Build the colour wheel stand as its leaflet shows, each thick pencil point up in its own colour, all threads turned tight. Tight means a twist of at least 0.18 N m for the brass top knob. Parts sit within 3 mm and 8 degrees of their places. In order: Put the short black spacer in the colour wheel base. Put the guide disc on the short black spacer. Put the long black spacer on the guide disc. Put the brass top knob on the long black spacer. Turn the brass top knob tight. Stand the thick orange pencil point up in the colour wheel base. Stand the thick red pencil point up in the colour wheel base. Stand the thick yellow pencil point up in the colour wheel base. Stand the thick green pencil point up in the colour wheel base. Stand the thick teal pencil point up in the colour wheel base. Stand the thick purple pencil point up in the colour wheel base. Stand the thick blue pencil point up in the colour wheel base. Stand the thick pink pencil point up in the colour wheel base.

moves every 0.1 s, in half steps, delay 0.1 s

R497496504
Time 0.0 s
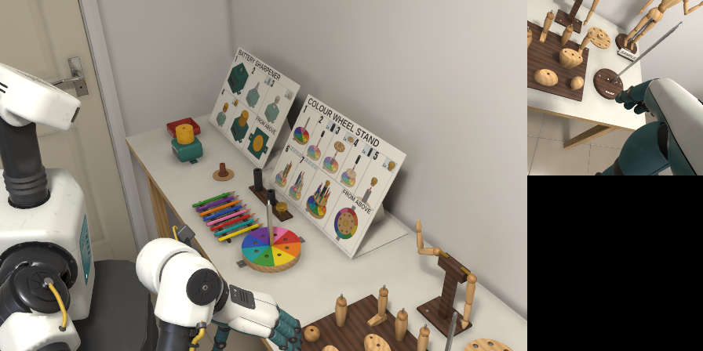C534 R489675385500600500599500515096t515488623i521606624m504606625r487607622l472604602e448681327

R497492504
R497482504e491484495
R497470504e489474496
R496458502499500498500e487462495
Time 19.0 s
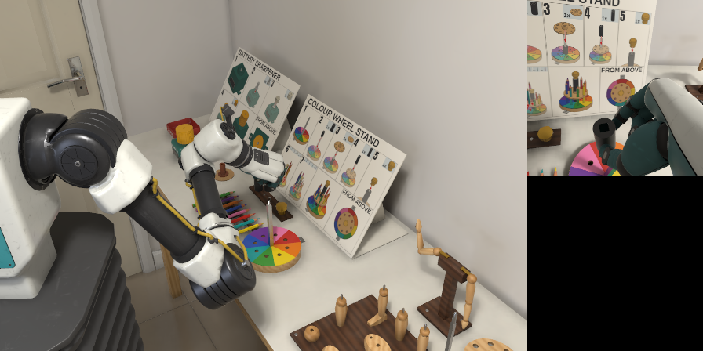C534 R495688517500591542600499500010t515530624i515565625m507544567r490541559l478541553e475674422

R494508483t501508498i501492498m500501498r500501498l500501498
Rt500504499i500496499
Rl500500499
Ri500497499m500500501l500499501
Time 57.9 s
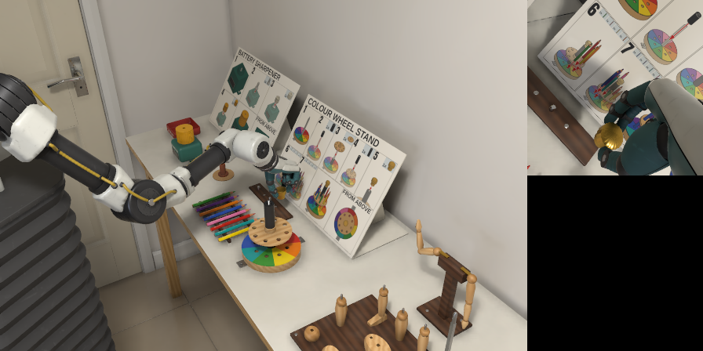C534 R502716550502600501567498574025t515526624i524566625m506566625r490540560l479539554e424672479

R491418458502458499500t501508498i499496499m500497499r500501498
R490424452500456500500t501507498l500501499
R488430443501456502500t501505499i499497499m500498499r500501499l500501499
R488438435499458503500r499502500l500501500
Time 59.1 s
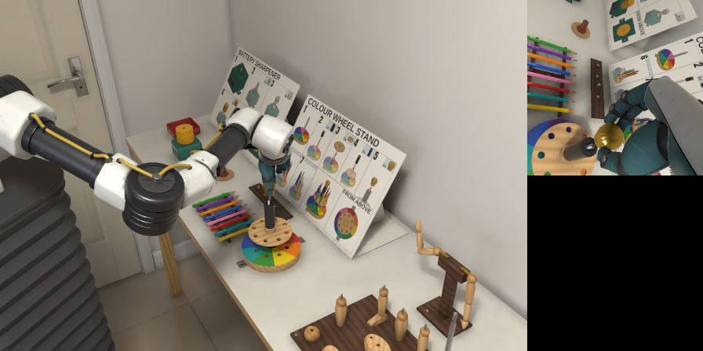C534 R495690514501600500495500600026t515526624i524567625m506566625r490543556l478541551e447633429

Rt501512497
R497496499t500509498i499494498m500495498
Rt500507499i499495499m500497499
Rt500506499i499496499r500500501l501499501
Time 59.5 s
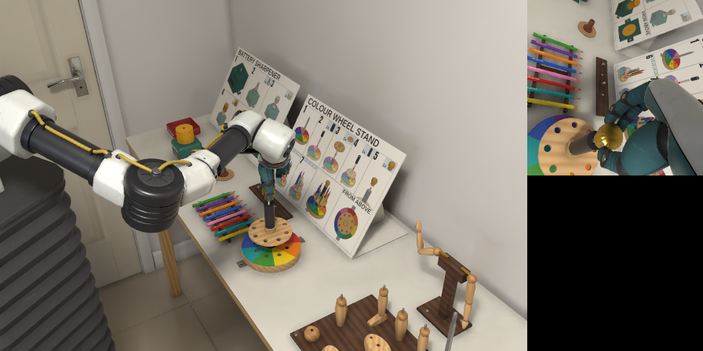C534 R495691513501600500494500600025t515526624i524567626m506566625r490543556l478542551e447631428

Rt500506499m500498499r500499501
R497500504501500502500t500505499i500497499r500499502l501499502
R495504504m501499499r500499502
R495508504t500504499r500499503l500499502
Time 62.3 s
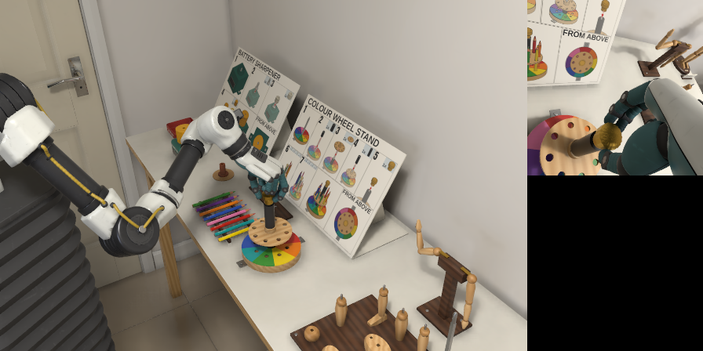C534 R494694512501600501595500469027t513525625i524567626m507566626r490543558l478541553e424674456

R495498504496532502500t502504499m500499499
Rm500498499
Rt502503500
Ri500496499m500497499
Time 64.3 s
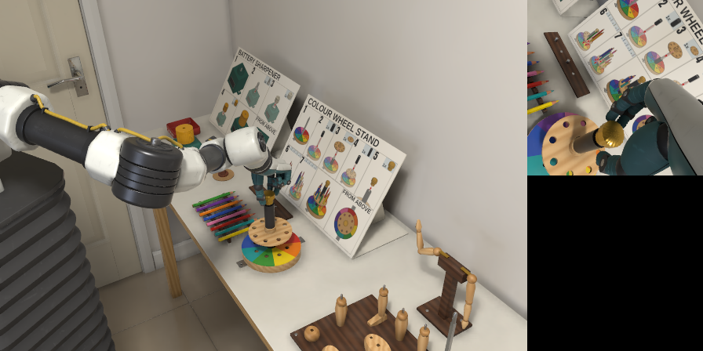C534 R494694512500600499544501590036t515521624i523572626m506572625r490541566l478540558e448617424

R496498502501464502500
R496496500500466500500
R496496500500466500500
R498496501500466500500
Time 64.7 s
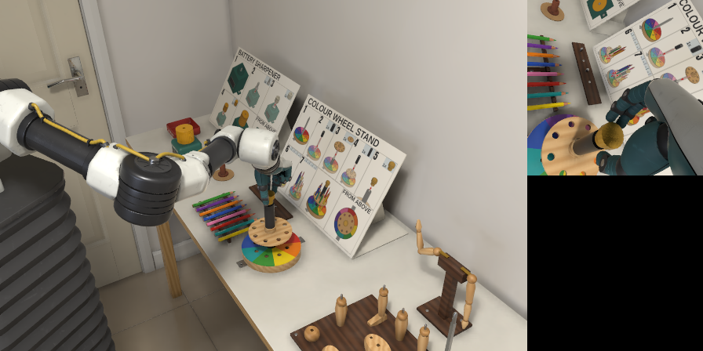C534 R494694513500600500521500598036t515521624i523572626m506572625r490540566l479540559e447625424

R499496503500462500500
R498498501500448500500
R500498500500430500500
R498496501500416500500t500501500i500499500m500499500
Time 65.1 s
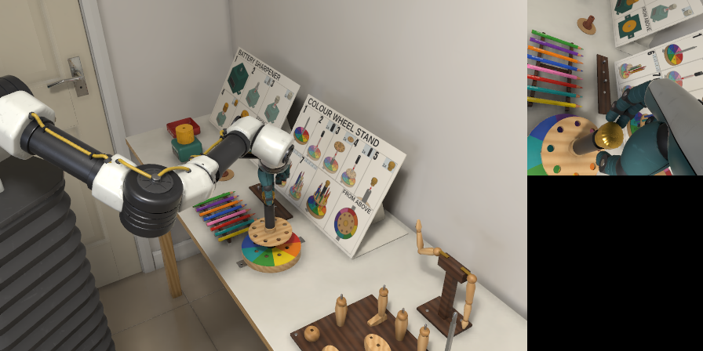C534 R494694512500600500490500599036t515521624i523572626m506572625r490540566l479540559e446634429

R497496504499408498500t500506499i500496499m500497499r500500499l500500499
R497498504499404498500t500501500i500499500m500499500r500500501l500499500
R497498504498428501500t500505499i500497499m500498499r500500499
R496496502498464501500t501509498i500495499m500495499r500500497l500500498
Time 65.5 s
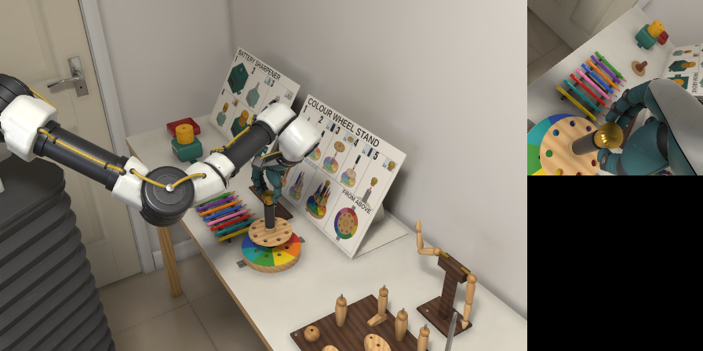C534 R495694513500600501433499575031t515524624i524570625m506571625r490540566l479539559e447648450

Rt501516496i499492498m500492498r500500497l501500497
R496496495497502499500r500500497
R496496495497530499500t501515497i499493499r500500497l501501498
R498496496497566499500i499492499m500496499l501501498
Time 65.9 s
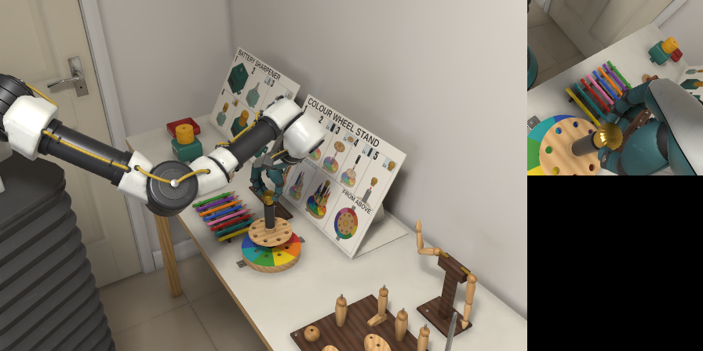C534 R495694513499600501428499570026t515526623i523568625m506566624r490540562l479539556e447649458

R497496495499592498500r500500497l500500498
R496496495499594498500i499492498r500500497l500500498
R496498497499588498500t503512497l500500498
R497498499502580499500t504510497i499493498r500501498l500501498
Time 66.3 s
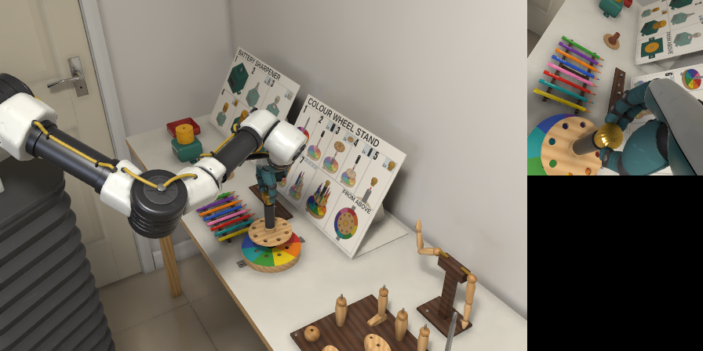C534 R495694513500600499478501598025t513528624i523568625m506567624r490540559l479540554e446642436

R496498500502568499500t504509498i499495499m500496499
R496498500500556500500t503508498i499494499m500497499r499501499l500501499
R496498500500552500500t503509498m500496499r499501499l500501499
R496498500499552498500t503510497i499493498
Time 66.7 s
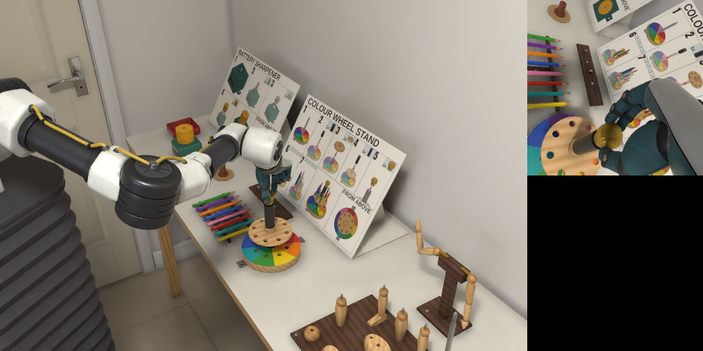C534 R495694513499600500523501597026t514527624i523568625m506567624r490541557l479541552e447627425

R494498501499552498500t503510498r500501499l500501499
R494498501500556500500r500501499
R494498501502558499500t503512497i499492498m500495498r500502499
R495498503502560499500
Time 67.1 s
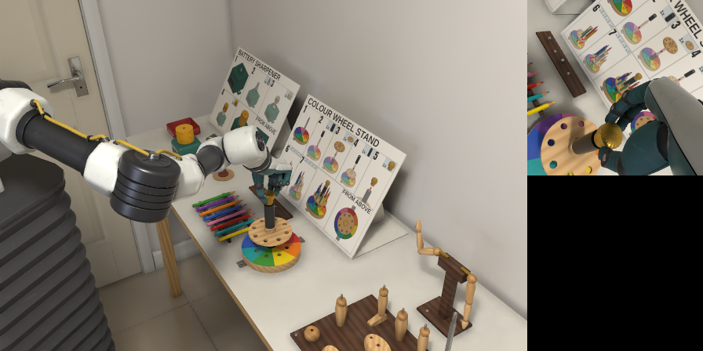C534 R494694513499600499557501582025t515527624i523568625m506567624r490542556l478542551e447623423

R495498503499566498500
R495498503499578498500
R496498502499588498500
R497498504500596500500
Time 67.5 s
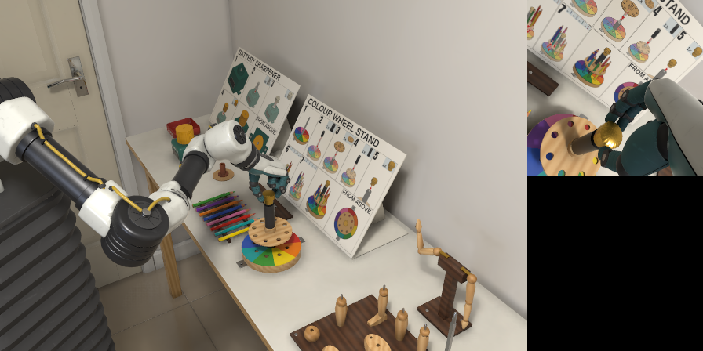C534 R494694512500600500589500546025t515527624i524568625m506567624r490543556l478542551e437649427

R497498504500602500500
R497498504497608499500
R497498504497614499500
R496496506497592499500
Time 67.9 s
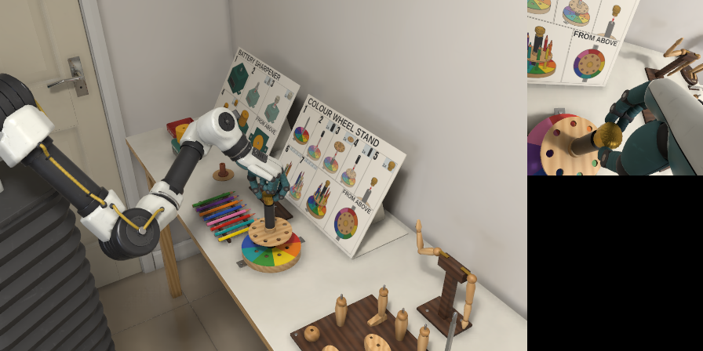C534 R494694513499600501597501478025t515527624i524568625m506566624r490543556l478542551e425673453

R495496504497548499500t503513496
hold
Rt505513497i499491498m499494498
hold
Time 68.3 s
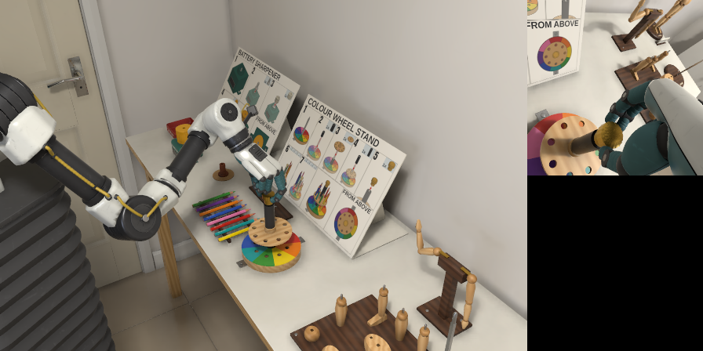C534 R494694513499600500586501449025t515528624i524568625m506567624r490543556l478542551e422675470

Rt503509498i499493499m500496499
R499496503t500502500i500498500m501499500
R499496503501492497500t499498500i500501500m501501500
R501498502502452499500t499497500i500503500m500503500
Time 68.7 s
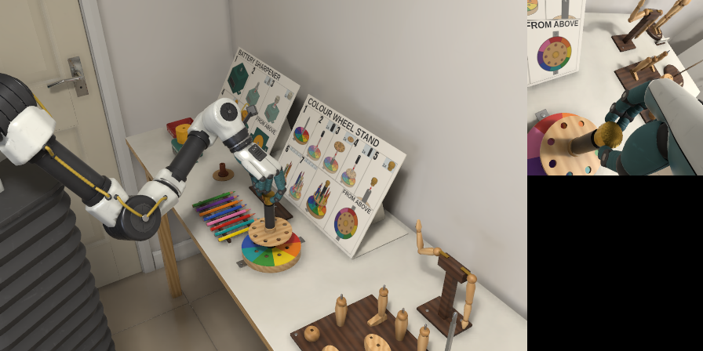C534 R494694513499600500586500449026t515527624i524569626m506568625r490543556l478542551e422675470

R502498499502410499500
R501496497500390500500i500501500
R498494496501390497500
R497494499502398499500
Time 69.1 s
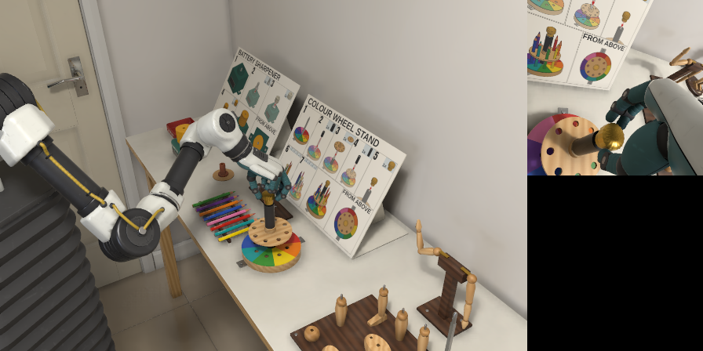C534 R494695513500600499600501506032t515524624i524572626m506570625r490543556l478542551e425672451

R496494500503406501500
R497494504503412501500t500499500r500499502l500499501
R497496504503422501500t500498500m500501500r500498504l501498503
R498496505503434501500r500499503l500499502
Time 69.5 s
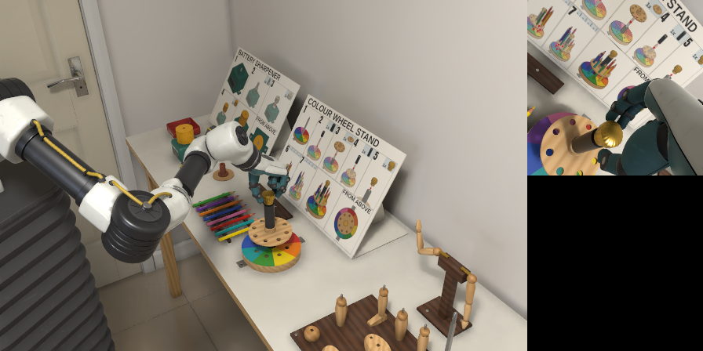C534 R494694512500600499576500565032t515524624i524572626m506571625r490542557l478541551e439645425

R500496504500440500500l500500502
R499496503500442500500r500500502l500500502
R503496501502446499500r500498503
R502494499502450499500t501499501m500501501r500498504
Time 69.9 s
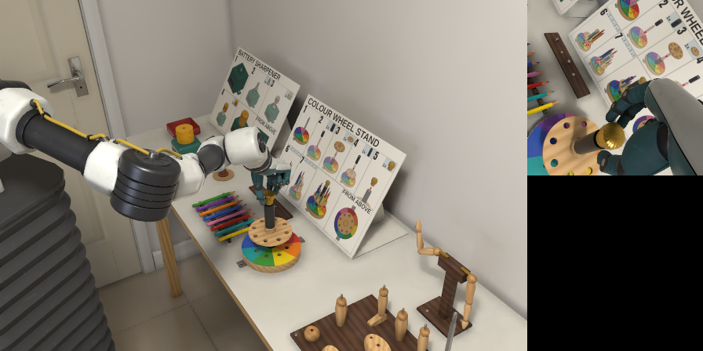C534 R494695513500600499543501590034t514523624i524572626m506571625r490542560l478540555e447622423

R498496501501450502500l500500502
R498496501500450500500i500501500r500500502
R495498503500444500500r500500502
R498496501500434500500r500500502l500500502
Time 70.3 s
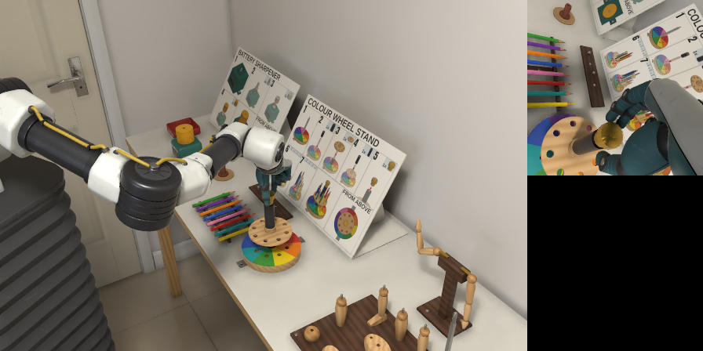C534 R495694512500600500510500599036t515522625i524572626m506573625r490540564l478540557e447628425

R496496502500424500500
R497498504500416500500t500501500i500498500m500498500
R499498503497408499500l501499502
R497498504498406501500t500505500i500495500m500495500
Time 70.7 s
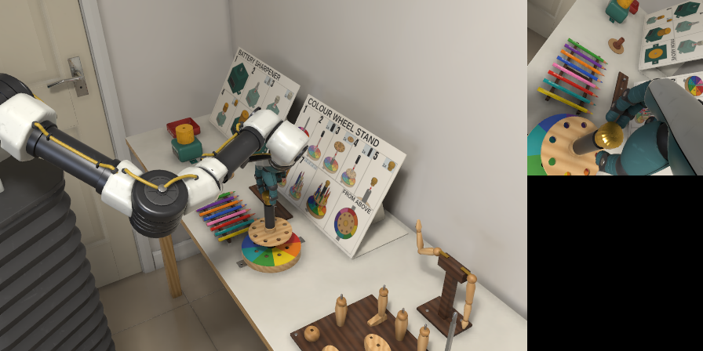C534 R495694513500600501458500591035t515522625i524572626m506572626r490540565l478540558e446643438

R495496503498432501500t500506499i500498500m500498500l501499501
Rt500504500i500497500m500497500
Rt500507498i500497499m500498499l500500499
R498496496499506498500t500513497i499495499m500495498r500501498l500500497
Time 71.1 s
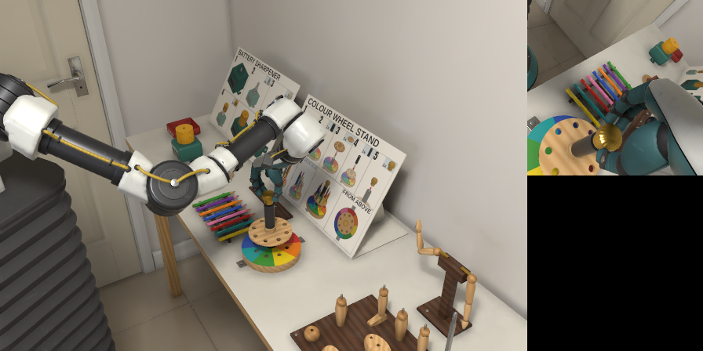C534 R494694513499600500427499568029t516524625i524568626m506568625r490540566l479539560e447649457

R498498496499536498500t499502499i500499500m500499500r500500501l501500500
R498498496499574498500r500500501l500500501
R498496496499592498500t499502500
R496496497500590500500
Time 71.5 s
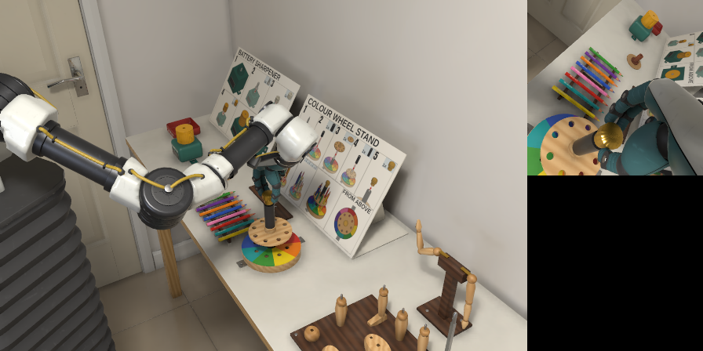C534 R495694513500600500453501588028t514525624i524568626m506567625r490540566l479539559e446647447

R496496497500586500500t501503500i499498500
R497498499502578499500m501498500
R498498501502564499500i499497499
R500498500502556499500m500497499
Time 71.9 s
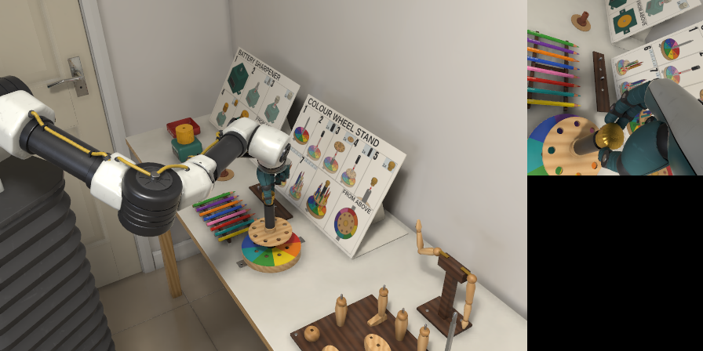C534 R494694513500600500507500600027t514526625i524568626m507569626r490540566l478539560e446633427

R500498500499552498500t502503499i500497499
R498498501499552498500m500496498
R498498501500554500500i500496499
R496498500500558500500m500496499
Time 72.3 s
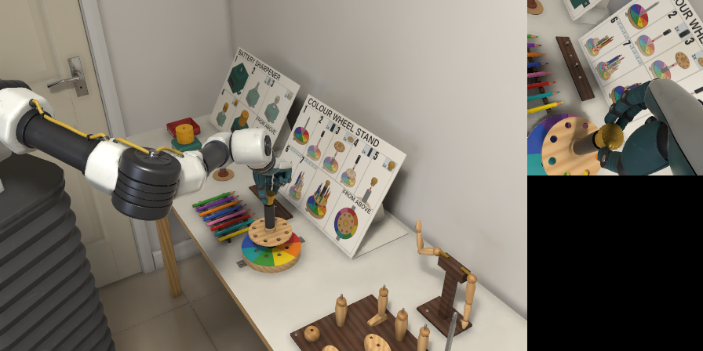C534 R494694513500600500542500591027t515526624i524568625m507568625r490540566l478539560e447622423

R496498500500560500500
R496496500501562497500t500504499i499497499m499497499
R498498501499572498500t501508498i499496499m499495498r500501498l501500498
R498498501499582498500t501510498i499495499m499494498r500500497
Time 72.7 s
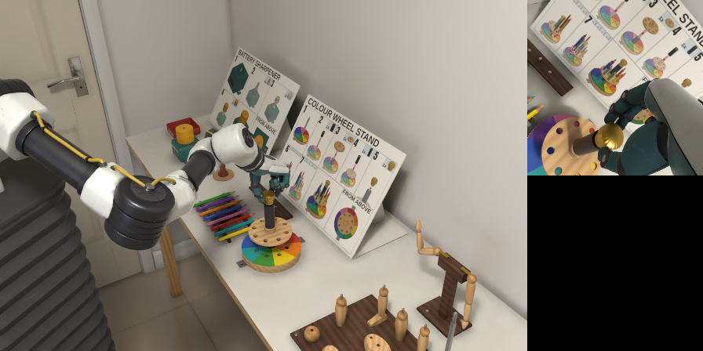C534 R494694513500600500576500565027t515526624i524568625m506568626r490540566l478539559e442636422

R496496502500590500500t501512497i499493498r500500497l501500497
R498498501498600501500r500500497
R499498503498606501500r500500497l501500498
R497496504497614499500t500511498i498494499r500500497l500500498
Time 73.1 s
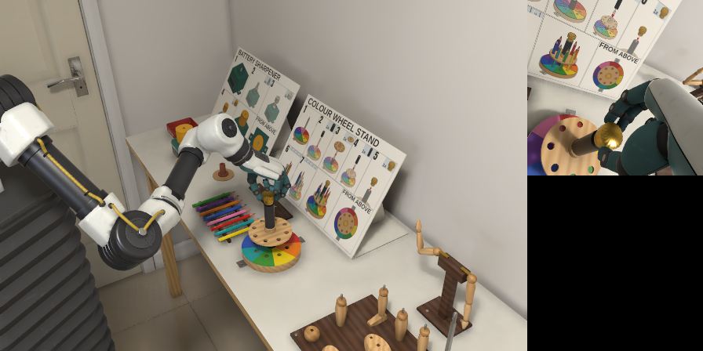C534 R494694513500600501600500506025t515527624i524567625m506566625r490540562l479539556e429666441

R495496504497606499500
R495496504497570499500t501510498i499495499m500497499r500500497l500500498
Rt502508498i499495499l500501498
R497496499498504501500t503504499i499496499m501496499r500501498
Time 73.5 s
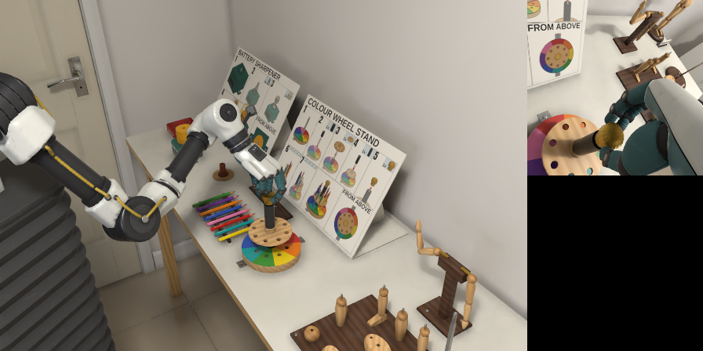C534 R494694513500600500586500448025t513528624i524568625m506568625r490540559l479539554e422675469

Rt503503499i499497499m501497499l500501499
Rt502502499m500498499r499502500l500501500
Rt500502500i500499500m500499500r500500501
Rt499500500i500500501m499500500r500499500l500499500
R498498501500472500500t499498500i500502500m500502500l500499500
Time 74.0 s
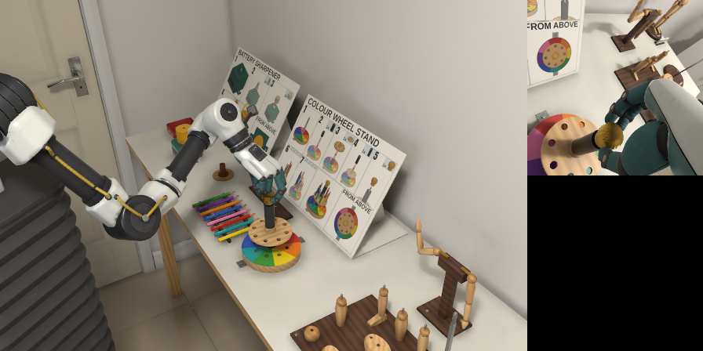C534 R494694513500600500586500448027t514526624i524569626m506568626r490541559l478541553e422675470

R499498498500426500500t500496500i500504500m500504500
R500498496500396500500t500496500m500504500
R498494496500390500500t500497500i500502500m500502500r500500501l501500501
R496494497502394499500t501498500r500500502l501499504
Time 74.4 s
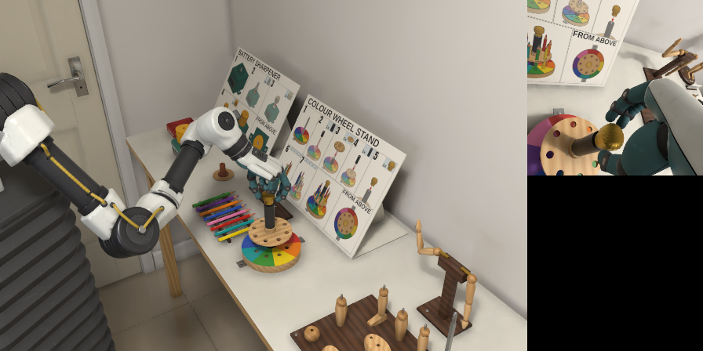C534 R494695513500600499600500496035t514523624i524572626m506573626r490540558l478540553e424673455

R496496500503402501500r500501505
R496496502501404502500r500500504l500500503
R497496504501416502500r500499503l500500503
R498496505501428502500r500500502l500500502
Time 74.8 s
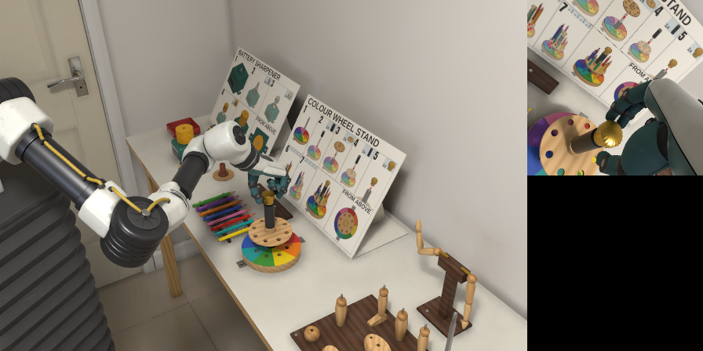C534 R494695512501600499580500560036t515522624i524572626m506573626r490540563l479539557e437649427

R498496505501438502500r500500502l500500502
R500496504501440502500
R503496501503442501500r500500502
R503496501503446501500
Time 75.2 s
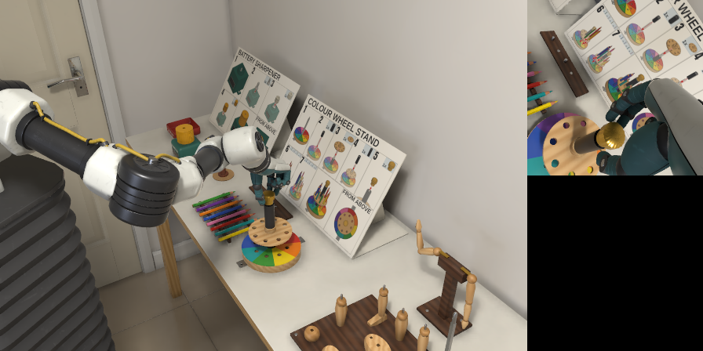C534 R494695513500600499546501589036t515521624i524572626m506573626r490540565l478539559e446625423

R502494499500448500500
R496496502500448500500
R498496501500444500500
R498498501500434500500
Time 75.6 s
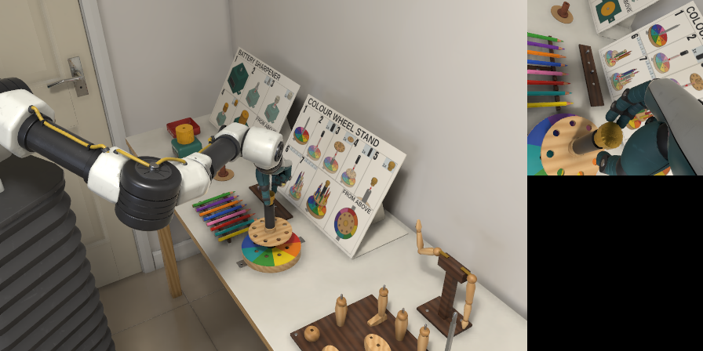C534 R494694512500600500512500599036t515521624i524572626m506573626r490540566l478539559e447628425

R496496502500424500500
R496498502500414500500t500501500i500498499m500499499
R499498503500408500500t501506499i499496499m500496499r500500499l500500499
R497498504500406500500t500501500i500499500m500499500r499500500l501500500
